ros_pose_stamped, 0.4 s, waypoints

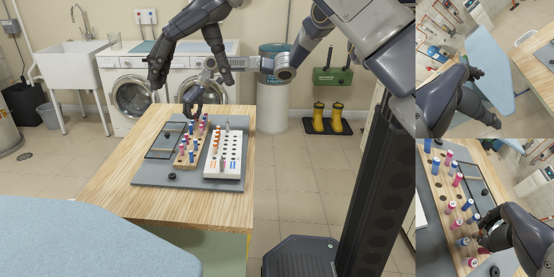R 573 -299 75, 0 0 -100, 77 64 0, 13, tips 15 33 125, 23 60 126, 6 61 125, -10 40 66, -21 39 60. L 420 361 472, 0 0 -100, -100 0 0, 96, tips 15 12 123, 21 -106 124, 4 -106 125, -13 -107 122, -28 -104 102. Base. Camera 321 816 627, 15 -85 -50, -99 -15 -5
right_pose: {position: {x: 0.5728, y: -0.2989, z: 0.0753}, orientation: {x: 0.427, y: 0.904, z: 0.000, w: 0.001}}
right_gripper: {position: 0.0125}
right_thumb: {thumb_x: 0.0152, thumb_y: 0.0330, thumb_z: 0.1246}
right_index: {index_x: 0.0235, index_y: 0.0605, index_z: 0.1255}
right_middle: {middle_x: 0.0064, middle_y: 0.0606, middle_z: 0.1253}
right_ring: {ring_x: -0.0099, ring_y: 0.0400, ring_z: 0.0657}
right_little: {little_x: -0.0214, little_y: 0.0391, little_z: 0.0596}
left_pose: {position: {x: 0.4200, y: 0.3611, z: 0.4715}, orientation: {x: 0.707, y: -0.707, z: 0.000, w: 0.002}}
left_gripper: {position: 0.0960}
left_thumb: {thumb_x: 0.0151, thumb_y: 0.0120, thumb_z: 0.1231}
left_index: {index_x: 0.0211, index_y: -0.1057, index_z: 0.1242}
left_middle: {middle_x: 0.0040, middle_y: -0.1062, middle_z: 0.1253}
left_ring: {ring_x: -0.0125, ring_y: -0.1069, ring_z: 0.1215}
left_little: {little_x: -0.0281, little_y: -0.1044, little_z: 0.1022}
base: {forward: 0.0000, left: 0.0000, turn_left: 0.000}

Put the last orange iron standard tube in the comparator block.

right_pose: {position: {x: 0.5728, y: -0.2990, z: 0.0753}, orientation: {x: 0.423, y: 0.906, z: 0.000, w: 0.000}}
right_gripper: {position: 0.0000}
right_thumb: {thumb_x: 0.0152, thumb_y: 0.0367, thumb_z: 0.1233}
right_index: {index_x: 0.0235, index_y: 0.0552, index_z: 0.1256}
right_middle: {middle_x: 0.0065, middle_y: 0.0578, middle_z: 0.1252}
right_ring: {ring_x: -0.0099, ring_y: 0.0400, ring_z: 0.0659}
right_little: {little_x: -0.0208, little_y: 0.0389, little_z: 0.0592}
left_pose: {position: {x: 0.4200, y: 0.3608, z: 0.4716}, orientation: {x: 0.707, y: -0.707, z: 0.000, w: 0.001}}
base: {forward: 0.0004, left: 0.0006, turn_left: 0.000}
